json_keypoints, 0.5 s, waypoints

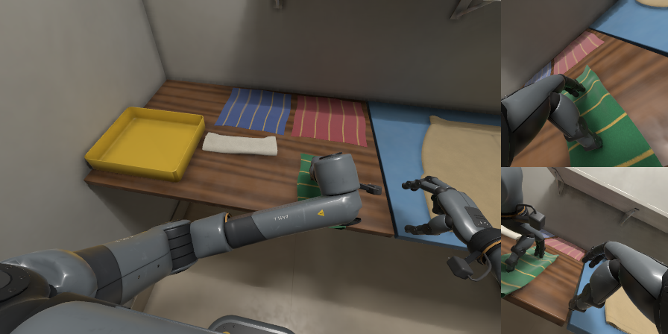R 445 -292 98, 44 28 -85, 89 0 46, 78, tips 17 -1 123, 28 94 125, 6 94 124, -13 40 67. L 528 -113 15, 2 -2 -100, -100 -1 -2, 96, tips 17 8 122, 29 -106 123, 6 -107 124, -13 -41 67. Base. Head 11 50. Camera 124 15 547, 62 13 -77, 20 -98 0
{"right": {"points": [391.9, -325.4, 199.9, 401.4, -292.2, 74.9, 488.7, -292.0, 120.4], "thumb": [16.5, -0.9, 123.4], "index": [27.9, 93.9, 124.5], "middle": [5.6, 94.2, 124.4], "ring": [-13.1, 40.2, 66.7]}, "left": {"points": [525.2, -110.3, 134.7, 470.1, -113.2, 13.4, 586.1, -112.5, 16.1], "thumb": [17.5, 8.3, 121.5], "index": [29.1, -105.8, 123.2], "middle": [5.6, -107.5, 124.2], "ring": [-13.1, -40.6, 67.1]}, "base": [0.0, 0.0, 0.000], "head": [0.199, 0.881]}

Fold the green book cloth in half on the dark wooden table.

{"right": {"points": [392.6, -325.4, 199.6, 402.1, -292.2, 74.7, 489.1, -292.0, 119.9], "thumb": [16.6, 0.0, 123.4], "index": [28.2, 94.2, 124.5], "middle": [5.6, 94.4, 124.4], "ring": [-13.3, 40.3, 67.1]}, "left": {"points": [515.8, -109.4, 129.6, 458.3, -112.3, 9.5, 574.2, -111.2, 9.9], "thumb": [17.0, 8.1, 122.0], "index": [29.1, -106.4, 123.3], "middle": [5.6, -102.3, 125.5], "ring": [-13.2, -40.6, 67.2]}, "base": [-0.1, 0.0, 0.000]}
